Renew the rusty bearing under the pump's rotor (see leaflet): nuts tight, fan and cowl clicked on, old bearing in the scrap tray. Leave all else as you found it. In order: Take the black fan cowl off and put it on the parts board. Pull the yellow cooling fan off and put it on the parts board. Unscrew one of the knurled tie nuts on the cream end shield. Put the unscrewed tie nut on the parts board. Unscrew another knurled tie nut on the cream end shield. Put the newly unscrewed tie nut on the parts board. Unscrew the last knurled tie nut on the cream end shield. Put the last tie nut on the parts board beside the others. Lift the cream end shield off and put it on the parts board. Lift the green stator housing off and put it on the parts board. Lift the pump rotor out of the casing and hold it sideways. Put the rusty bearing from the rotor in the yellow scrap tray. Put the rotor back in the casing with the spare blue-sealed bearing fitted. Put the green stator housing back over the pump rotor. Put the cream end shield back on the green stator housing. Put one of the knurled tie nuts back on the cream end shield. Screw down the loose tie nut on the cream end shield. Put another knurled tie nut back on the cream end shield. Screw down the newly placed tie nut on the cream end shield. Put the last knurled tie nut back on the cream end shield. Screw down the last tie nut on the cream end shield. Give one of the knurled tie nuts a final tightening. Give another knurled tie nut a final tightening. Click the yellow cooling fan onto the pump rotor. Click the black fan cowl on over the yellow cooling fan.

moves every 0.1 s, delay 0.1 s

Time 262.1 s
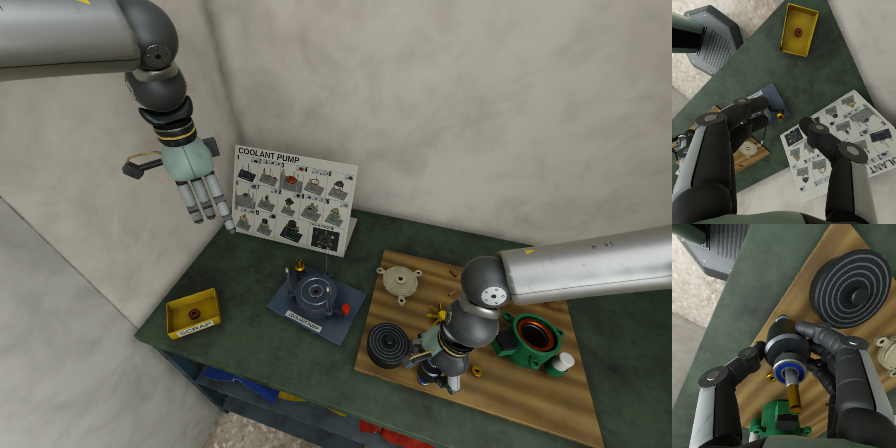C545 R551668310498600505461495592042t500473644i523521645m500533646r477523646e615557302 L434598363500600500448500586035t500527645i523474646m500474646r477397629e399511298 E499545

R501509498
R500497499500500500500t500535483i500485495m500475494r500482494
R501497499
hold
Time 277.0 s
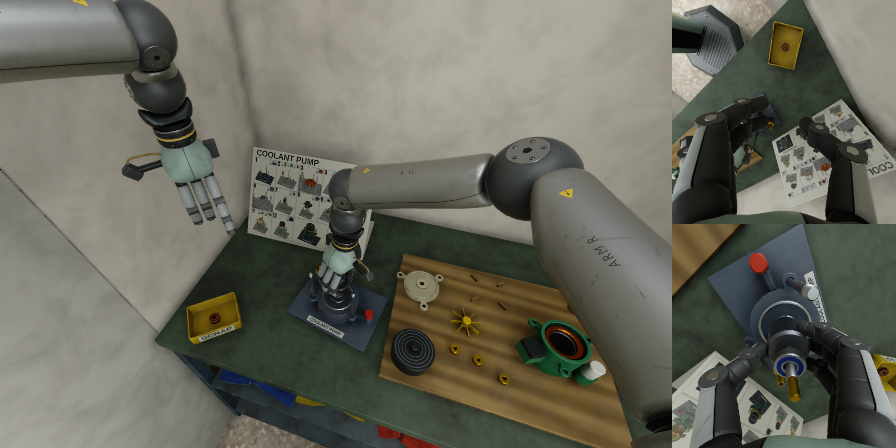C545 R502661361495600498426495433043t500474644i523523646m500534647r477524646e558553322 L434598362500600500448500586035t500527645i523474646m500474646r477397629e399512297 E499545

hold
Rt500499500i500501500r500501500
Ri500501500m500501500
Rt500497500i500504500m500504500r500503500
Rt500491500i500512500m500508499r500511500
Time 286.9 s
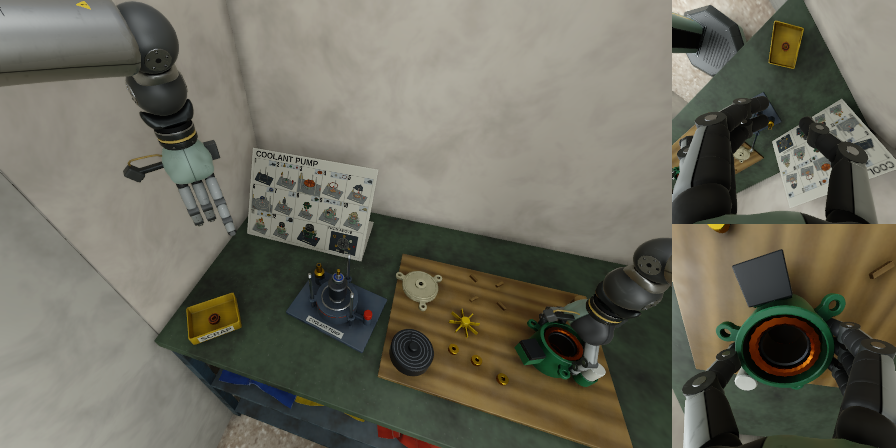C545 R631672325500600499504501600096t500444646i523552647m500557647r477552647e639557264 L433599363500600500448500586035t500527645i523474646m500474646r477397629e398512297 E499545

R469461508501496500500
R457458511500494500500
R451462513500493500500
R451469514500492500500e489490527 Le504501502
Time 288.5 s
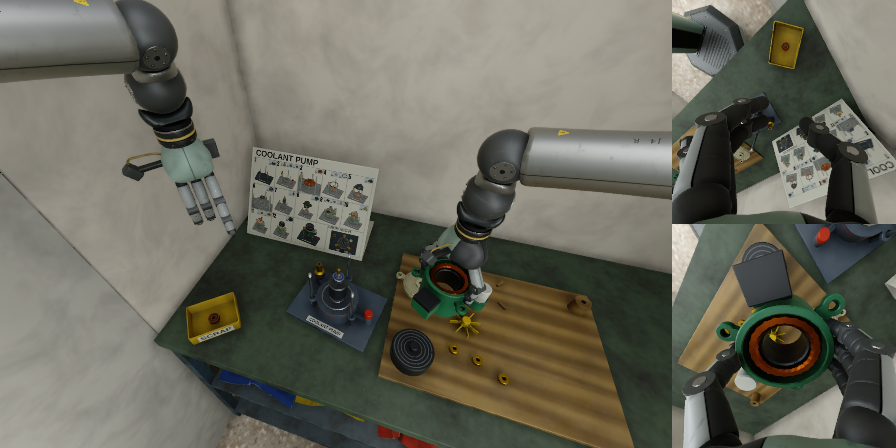C545 R558634345501600500450501586096t500444646i523552647m500557647r477552647e611536302 L433598362500600500448500586035t500527645i523474646m500474646r477397629e398511297 E499545

R450479511500488500500e457490523
R450479511500489501500e454489521
R449480511500490501500e451482517
R450481511500490501500e448481514
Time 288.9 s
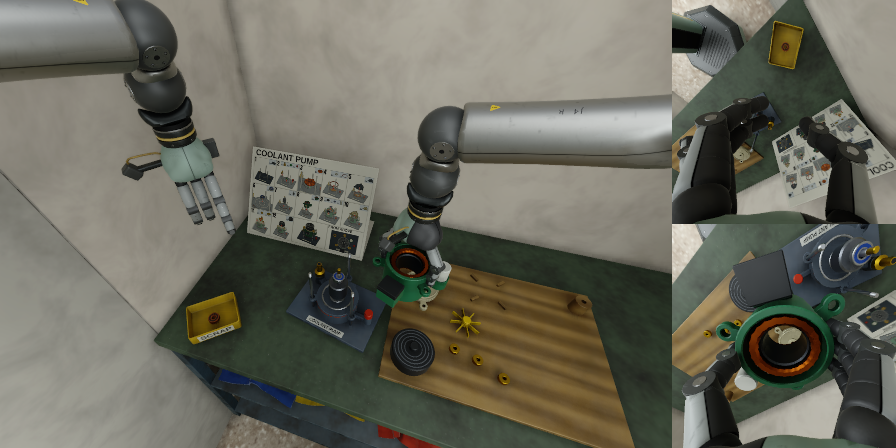C545 R536627350501600500435501576096t500444646i523552647m500557647r477552647e594531312 L433598362500600500448500586035t500527645i523474646m500474646r477397629e399511296 E499545

R451483511500491501500e449489512
R452485511500492501500e450497511
R454489510500494500500e451501509
R459492508500495500500e454503506
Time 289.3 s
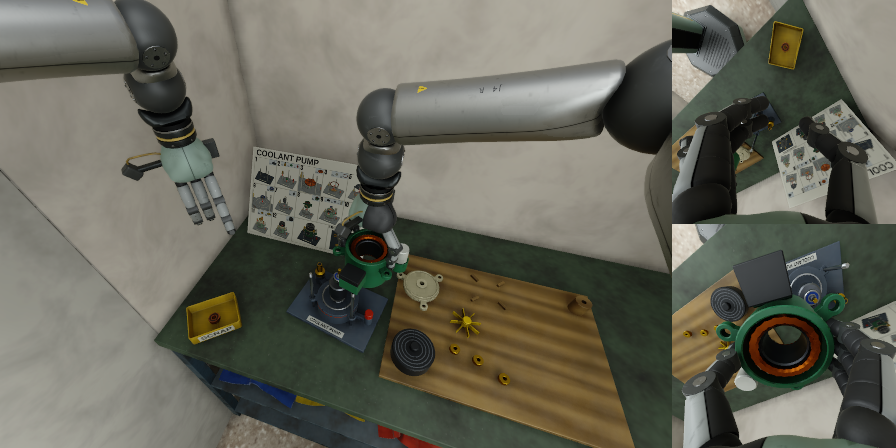C545 R515623356501600500425501566096t500444646i523552647m500557647r477552647e573526317 L434598362500600500448500586035t500527645i523474646m500474646r477397629e399511296 E499545

R472498505e466503503
R485501502500498501500e479504502
R496499500e490505502
Re495502501
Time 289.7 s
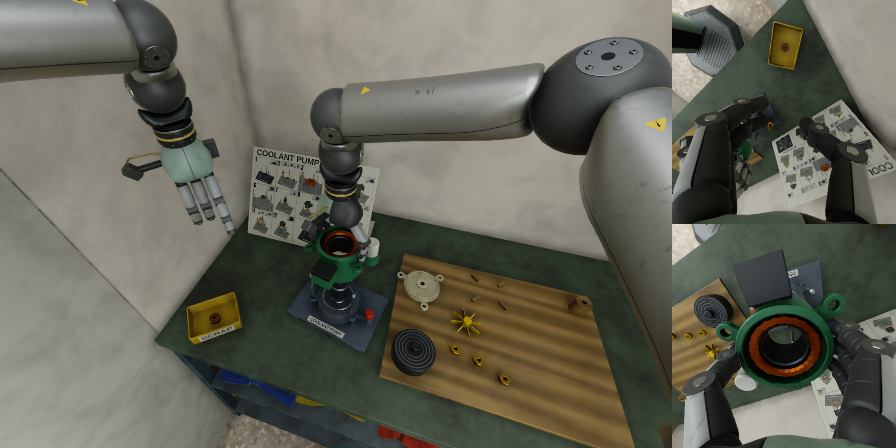C545 R501624359501600499421501561096t500444646i523552647m500557647r477552647e559528318 L434599362501600500448500586035t500527645i523474646m500474646r477397629e400511296 E499545

Re497499500
hold
R501495497
R501502497
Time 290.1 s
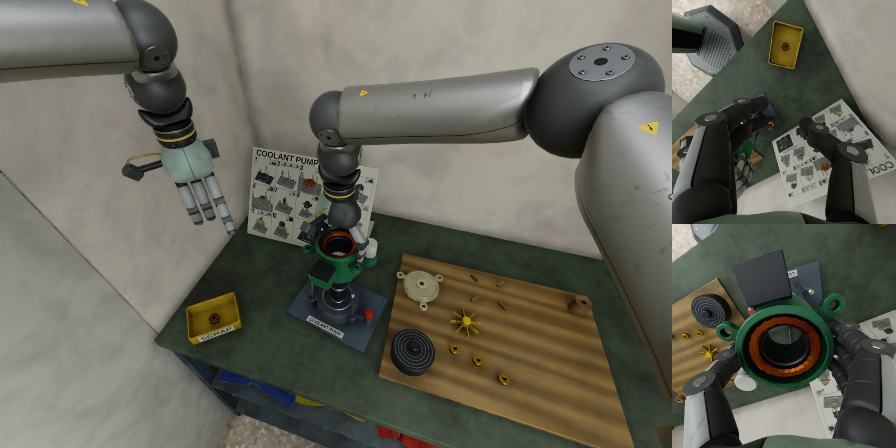C545 R501625360501600500421501561096t500444646i523552647m500557647r477552647e558529319 L434599362500600500448500586035t500527645i523474646m500474646r477397629e399511296 E499545

R502510497499501501500
R503517497e499513503
R503521498499500501500e496517504
R502522498499500501500e494518504
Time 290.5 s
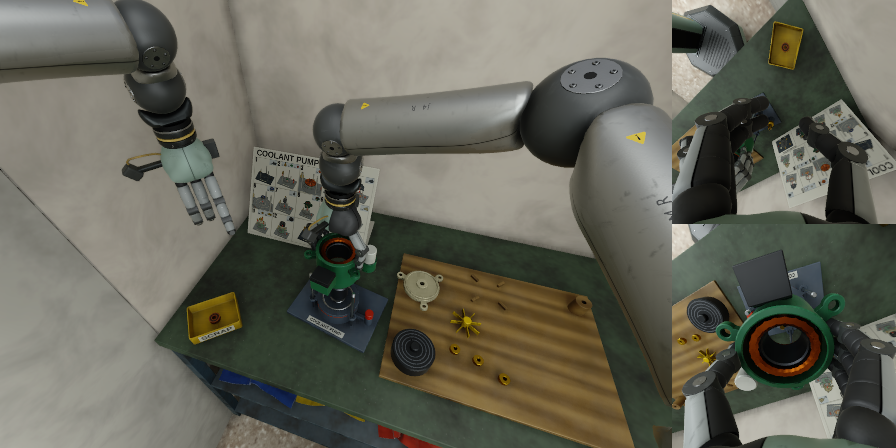C545 R501631359500600499421501562096t500444646i523552647m500557647r477552647e559533320 L434599362500600500448500586035t500527645i523474646m500474646r477397629e399511297 E499545

R501520497e494516503
R501514497e495512502
R501507497e495507501
R501500498e496502500
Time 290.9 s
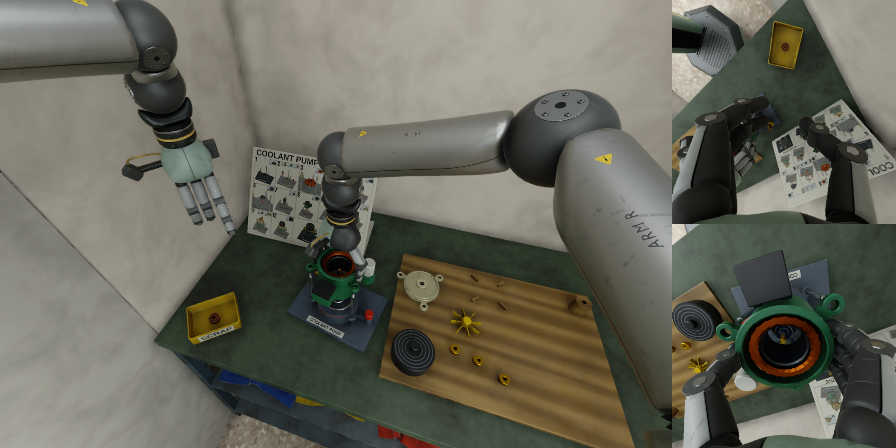C545 R501643359499600498421501562096t500444646i523552647m500557647r477552647e558540321 L434599362500600500448500586035t500527645i523474646m500474646r477397629e399511296 E499545

Re496501500
hold
hold
hold
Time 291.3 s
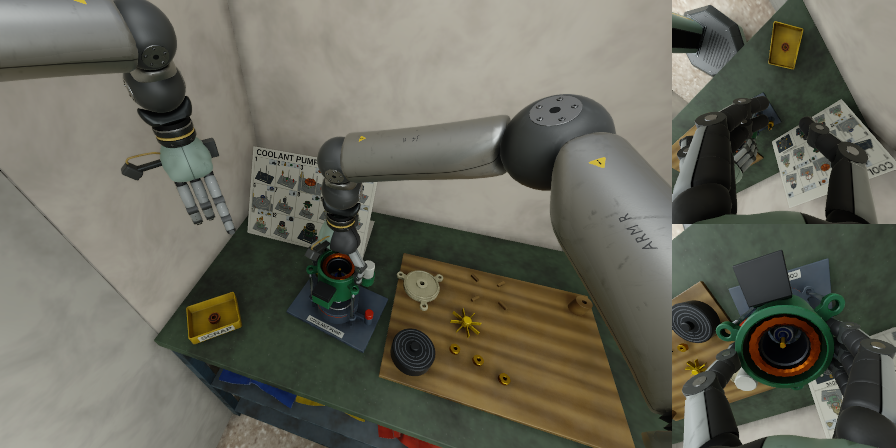C545 R501644359499600498421500562096t500444646i523552647m500557647r477552647e558541321 L434598362500600500448500586035t500527645i523474646m500474646r477397629e399511296 E499545

hold
R502493497
R503492497
hold
hold
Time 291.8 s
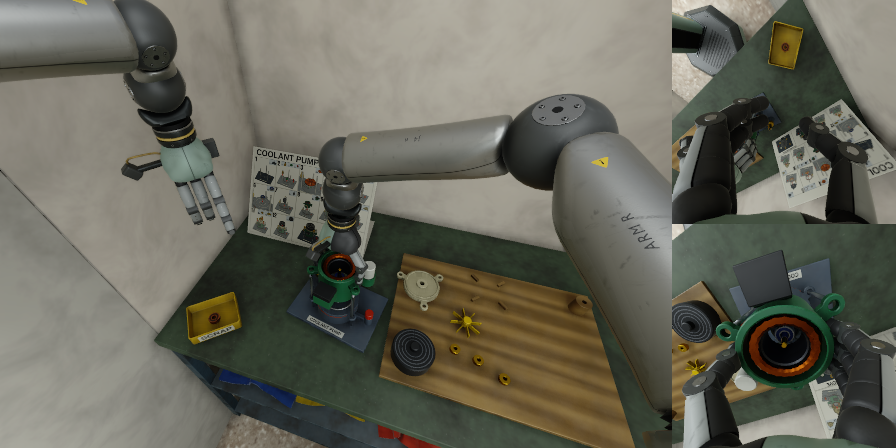C545 R502644359499600498421500562096t500444646i523552647m500557647r477552647e559541321 L434598362500600500448500586035t500527645i523474646m500474646r477397629e399511296 E499545

hold
hold
R501494498
hold
R501496497
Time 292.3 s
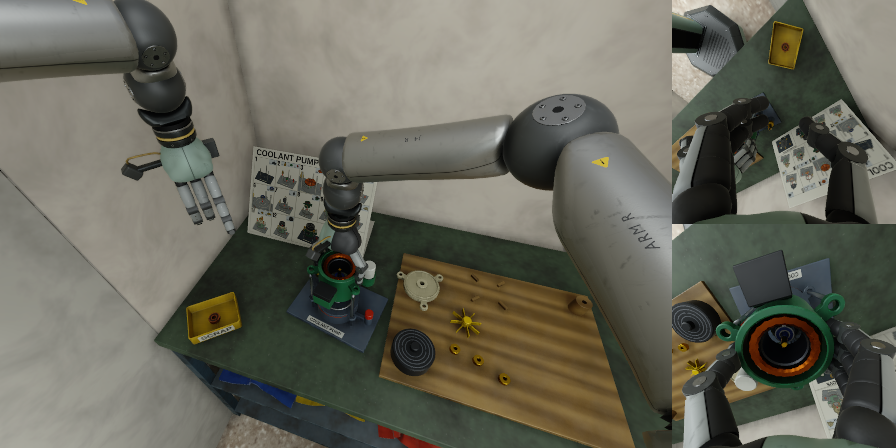C545 R502644359499600498421500562096t500444646i523552647m500557647r477552647e559541321 L434598362500600500448500586035t500527645i523474646m500474646r477397629e399511296 E499545

R501498497
R502499498
R502499498e496501500
R501499498e495501500
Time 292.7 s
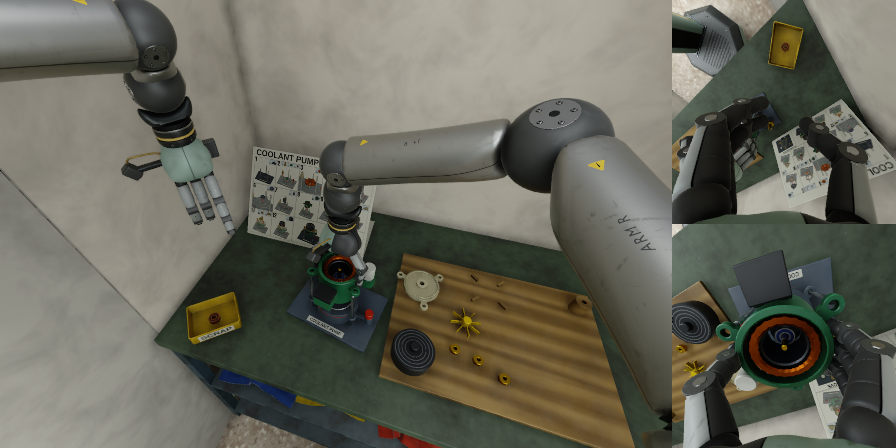C545 R502646359499600498421500562096t500444646i523552647m500557647r477552647e558542321 L434598362500600500448500586035t500527645i523474646m500474646r477397629e399511296 E499545

R500498497e495502500
R501500497e497506501
R501503497e498507501
R501494498e498502500
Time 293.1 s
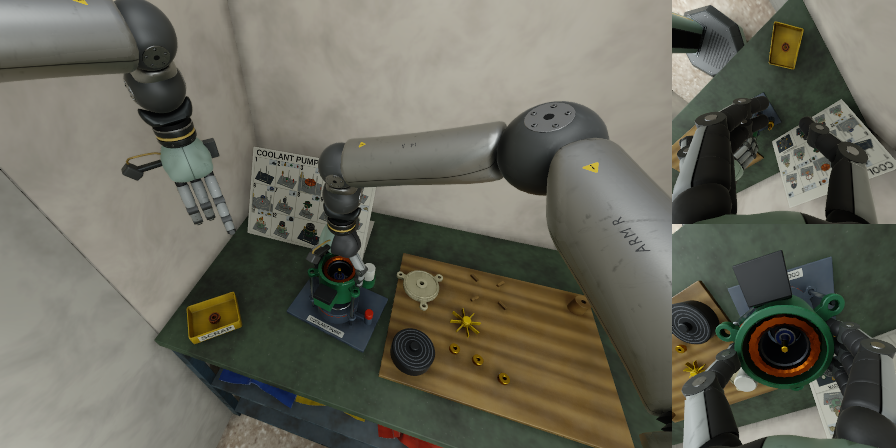C545 R502647360500600498421501562096t500443646i523552647m500557647r477552647e558543322 L434599362500600500448500586035t500527645i523474646m500474646r477397629e399512297 E499545

Re499499499
hold
hold
hold
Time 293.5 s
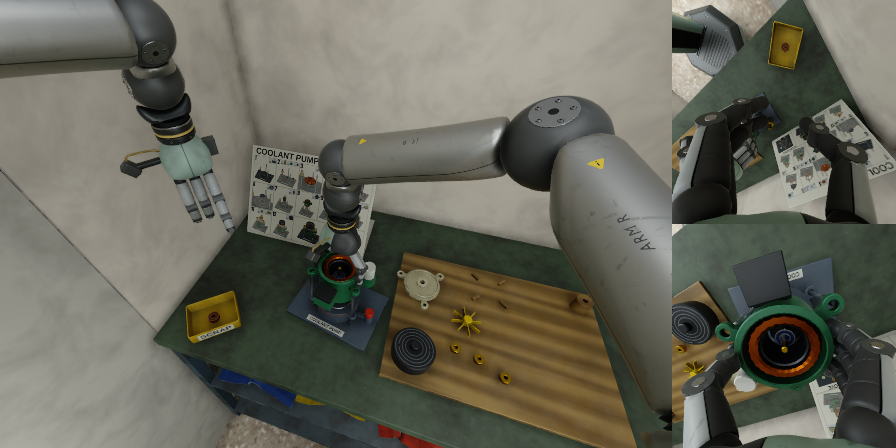C545 R502645359499600498421501562096t500443645i523551647m500556647r477552647e558541321 L434597362500600500448500586035t500527645i523474646m500474646r477397629e399511296 E499545

hold
R501492498
R501489498
R501487498
R501487498
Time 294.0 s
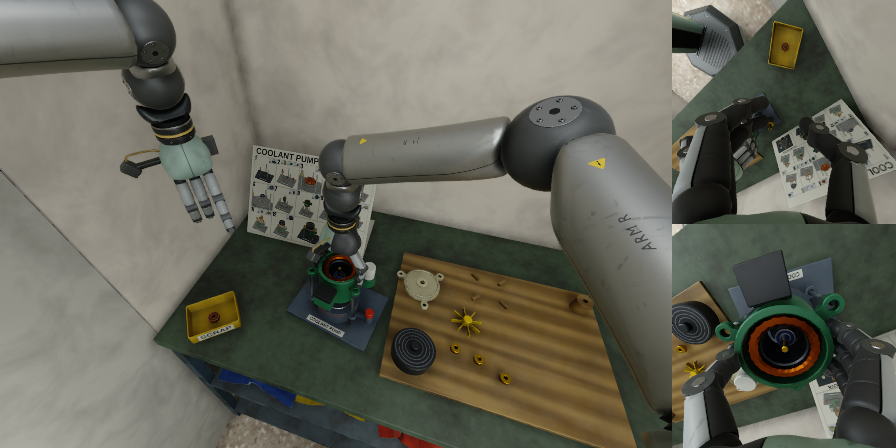C545 R502645359499600498421501562096t500443645i523551647m500556647r477552647e558541321 L434597362500600500448500586035t500527645i523474646m500474646r477397629e399510296 E499545

R501489498
hold
hold
hold
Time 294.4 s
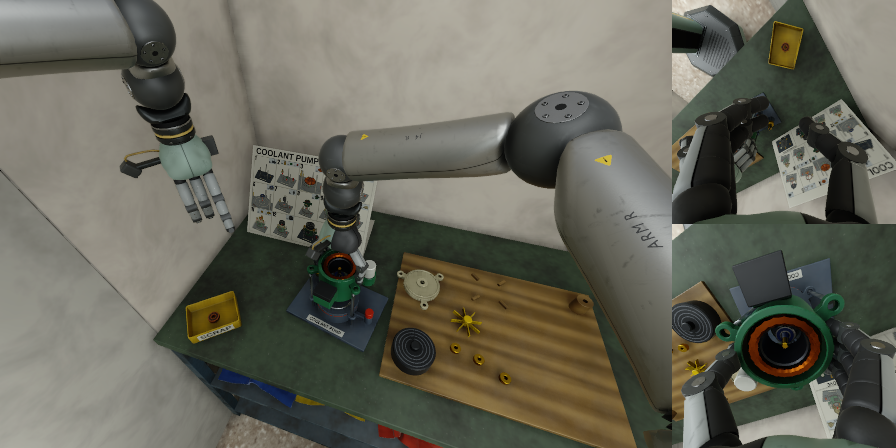C545 R502643359499600498421500562096t500443645i523551647m500556647r477552647e559540321 L434597362500600500448500586035t500527645i523474646m500474646r477397629e399510296 E499545

hold
R501494499
R501495499500499501500
R501497499
R501499498
R501499498
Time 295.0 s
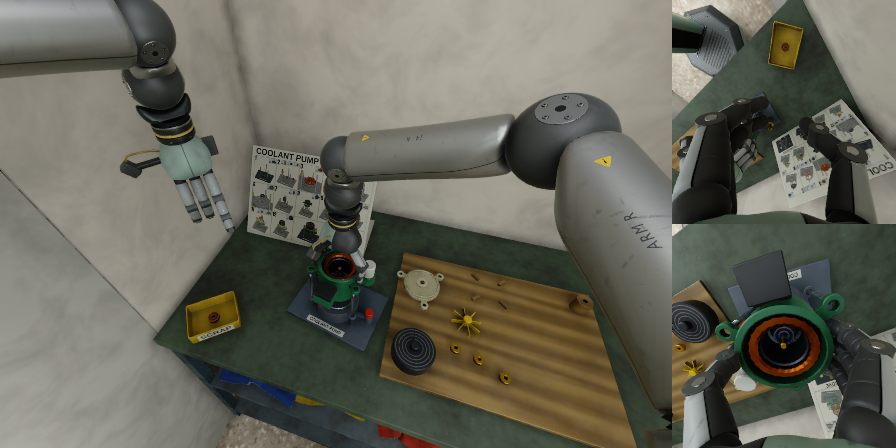C545 R502644359498600498421500561096t500443645i523551647m500556647r477552647e559541321 L434597362500600500448500586035t500527645i523474646m500474646r477397629e399510296 E499545

R501498498
R501498498
R501500497
R502503497
